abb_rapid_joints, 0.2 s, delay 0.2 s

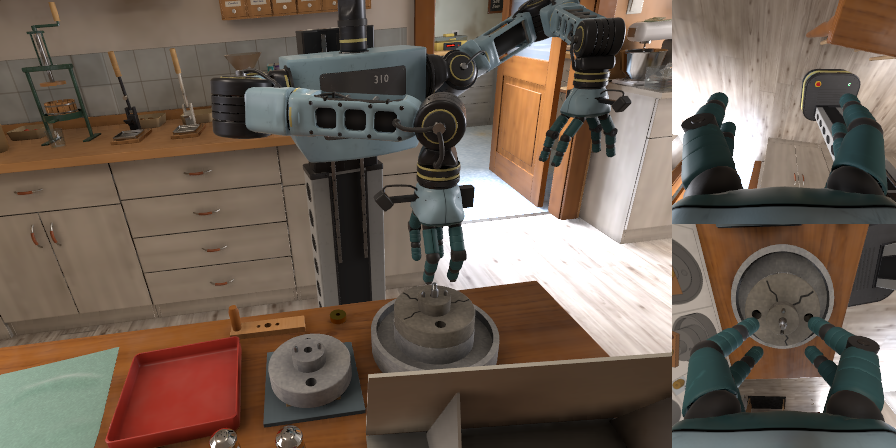R joints 97 15 -98 75 98 -86 -110, 519 -30 934, -1 -1 -100, -98 18 1, 50, tips 19 -33 131, 19 33 131, -19 33 131, -19 -33 131. L joints 26 116 -22 127 -68 82 -66, 335 390 999, 0 0 -100, 0 -100 0, 112, tips 19 66 131, 19 -66 131, -19 -66 131, -19 66 131. Torso joints 656. Base. Camera 1040 -306 1288, -88 21 -43, 27 96 -7
T_ROB_R: MoveAbsJ [97.1,14.6,-98.0,75.0,98.4,-86.5,-110.2], vmax, fine, tool0;
T_ROB_R: g_MoveTo 49.5;
T_ROB_R: Set_thumb [18.5,-33.0,130.6];
T_ROB_R: Set_index [18.6,32.7,131.0];
T_ROB_R: Set_middle [-18.6,32.5,130.9];
T_ROB_R: Set_ring [-18.6,-32.8,131.0];
T_ROB_L: MoveAbsJ [26.2,115.7,-21.7,126.6,-67.5,81.7,-65.7], vmax, fine, tool0;
T_ROB_L: g_MoveTo 111.7;
T_ROB_L: Set_thumb [18.6,66.1,131.1];
T_ROB_L: Set_index [18.6,-66.2,131.0];
T_ROB_L: Set_middle [-18.6,-66.2,131.0];
T_ROB_L: Set_ring [-18.6,66.1,131.0];
Set_torso [656.1];
Set_base [0.0,0.0,0.0];

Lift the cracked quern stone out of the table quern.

T_ROB_R: MoveAbsJ [95.4,14.0,-98.6,74.5,96.7,-84.4,-109.9], vmax, fine, tool0;
T_ROB_R: g_MoveTo 49.9;
T_ROB_R: Set_thumb [18.5,-32.7,130.6];
T_ROB_R: Set_index [18.6,32.8,131.1];
T_ROB_R: Set_middle [-18.6,32.7,130.9];
T_ROB_R: Set_ring [-18.6,-33.6,131.0];
T_ROB_L: MoveAbsJ [26.3,115.7,-21.9,126.5,-67.5,81.7,-65.8], vmax, fine, tool0;
Set_base [-0.1,0.0,0.0];
